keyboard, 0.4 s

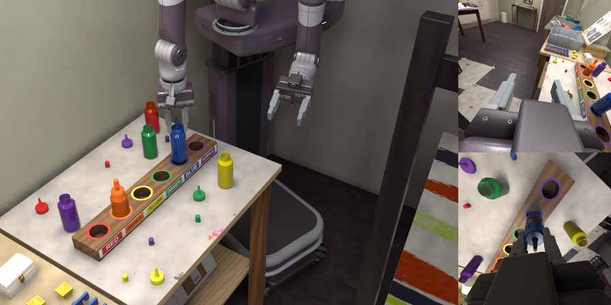R -142 835 1183, 0 100 0, 98 0 18, 32. L 146 782 1151, -34 26 -90, -94 0 35, 68. Base. Camera 997, 0 62 79, 100 0 0

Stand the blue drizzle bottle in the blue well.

R> a2 f10 w3 x32
